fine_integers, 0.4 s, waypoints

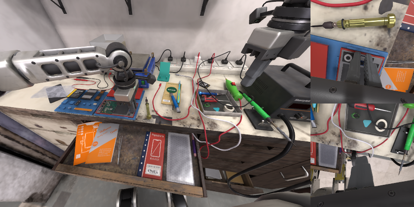R 330 -300 271, 0 0 -100, 17 -98 0, 0. L 424 39 113, 3 -4 -100, -96 28 -4, 8. Base. Head -8 45. Camera 120 -11 430, 70 -10 -71, -14 -99 0
32989,-30000,27079,31266,2732,21,0,42385,3888,11264,-18854,25075,-743,842,0,0,0,-1391,7849

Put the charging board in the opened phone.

32996,-29997,27081,31266,2731,20,26,42385,3887,11164,-18853,25069,-737,1242,-12,0,0,-1391,7849
